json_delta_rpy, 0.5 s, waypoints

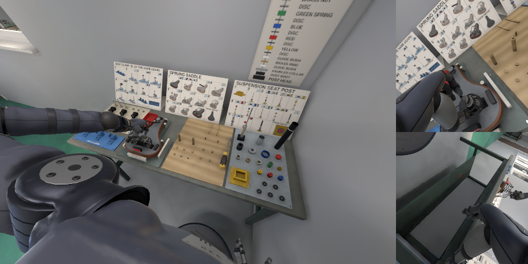R 229 -164 702, 95 -2 -30, -5 98 -22, 96, tips 15 -12 123, 21 106 124, 4 106 125, -13 107 122, -28 104 102. L 342 505 921, 0 0 -100, -97 -23 0, 4, tips 18 -34 106, 18 -61 108, 7 -44 70, -10 -40 62, -21 -40 56. Head 32 49. Camera 117 41 1449, 56 35 -75, 52 -85 0

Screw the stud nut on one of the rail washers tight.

{"right": {"position": {"x": 0.1, "y": 0.0, "z": -0.2}, "thumb": {"thumb_x": -0.1, "thumb_y": 0.1, "thumb_z": 0.0}, "ring": {"ring_x": 0.0, "ring_y": -0.1, "ring_z": 0.0}}, "left": {"position": {"x": -1.6, "y": -0.7, "z": 0.8}, "rotation": {"roll": 0.3, "pitch": -0.1, "yaw": -19.6}, "thumb": {"thumb_x": 0.1, "thumb_y": 0.4, "thumb_z": 0.0}, "index": {"index_x": -0.3, "index_y": 0.1, "index_z": -0.1}, "middle": {"middle_x": 0.0, "middle_y": -0.4, "middle_z": 4.1}, "ring": {"ring_x": 0.0, "ring_y": 0.1, "ring_z": 3.8}, "little": {"little_x": -0.2, "little_y": 0.1, "little_z": 3.0}}}
